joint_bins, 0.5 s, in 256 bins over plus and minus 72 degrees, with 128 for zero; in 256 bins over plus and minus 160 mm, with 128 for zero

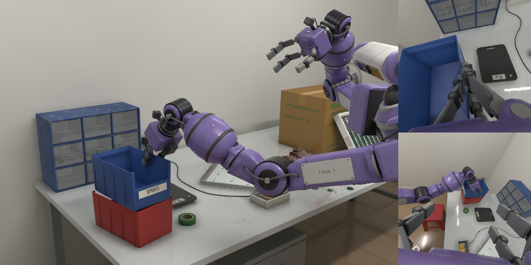R joints 36 93 66 131 -67 90 29, 407 -237 527, 71 42 -57, 53 -85 4, 128. L joints 101 4 2 54 17 -81 167, 843 -144 224, 50 -40 -77, -64 -77 -2, 2. Torso joints 356. Camera 508 1139 687, 12 -96 -27, -99 -12 0

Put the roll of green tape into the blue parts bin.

128 128 128 128 128 128 128 255 128 128 128 128 128 128 128 84 128
